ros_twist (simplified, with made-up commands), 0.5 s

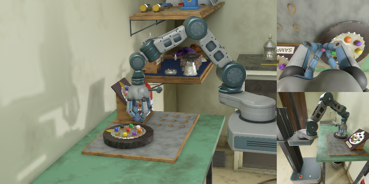R 570 56 87, 0 0 -100, 68 73 0, 11, tips 0 -14 157, 14 0 157, 0 16 158, -16 0 157. Base. Camera 13 1668 688, 32 -91 -27, -95 -31 -5

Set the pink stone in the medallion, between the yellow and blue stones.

twist: {linear: {x: 0.090, y: 0.204, z: 0.026}, angular: {x: -0.01, y: -0.01, z: 0.07}}
gripper: {position: 0.000}
thumb: {thumb_x: 0.000, thumb_y: 0.000, thumb_z: 0.000}
index: {index_x: 0.000, index_y: 0.000, index_z: 0.000}
middle: {middle_x: 0.000, middle_y: 0.000, middle_z: 0.000}
ring: {ring_x: 0.000, ring_y: 0.000, ring_z: 0.000}
cmd_vel: {linear: {x: 0.000, y: 0.000}, angular: {z: 0.000}}
